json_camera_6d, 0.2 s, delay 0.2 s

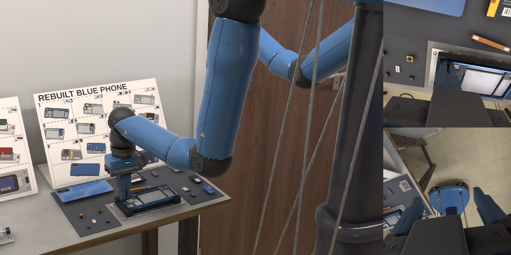R 142 -135 1703, -3 93 37, 93 -11 35, 94. L -192 188 1441, -3 93 38, 85 -17 49, 3. Base. Camera 764, 3 -93 -37
{"right": {"position": [0.142, -0.135, 1.703], "rotation": [-0.362, -0.359, 0.861, 0.932, -0.110, 0.346], "gripper": 0.094}, "left": {"position": [-0.192, 0.188, 1.441], "rotation": [-0.518, -0.335, 0.787, 0.855, -0.174, 0.489], "gripper": 0.003}, "base": [0.000, 0.000, 0.000]}

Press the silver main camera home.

{"right": {"position": [0.142, -0.135, 1.703], "rotation": [-0.362, -0.359, 0.861, 0.932, -0.110, 0.346], "gripper": 0.094}, "left": {"position": [-0.193, 0.192, 1.442], "rotation": [-0.518, -0.335, 0.787, 0.855, -0.174, 0.489], "gripper": 0.000}, "base": [0.000, 0.000, 0.000]}
